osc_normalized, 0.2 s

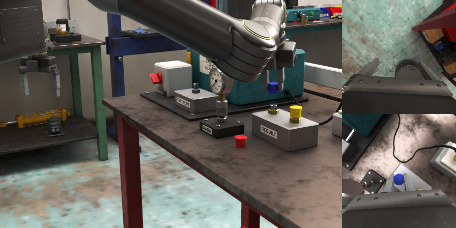R 533 -544 134, 40 -3 -91, -8 -100 -1, 24. L 642 235 52, 0 0 -100, 0 -100 0, 110. Camera -695 -695 405, 91 32 -27, 32 -95 -3

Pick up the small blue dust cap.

[0.002, 0.001, -0.031, 0.000, 0.000, 0.000, 1.00, -0.004, -0.001, 0.003, 0.000, 0.000, 0.000, -1.00]
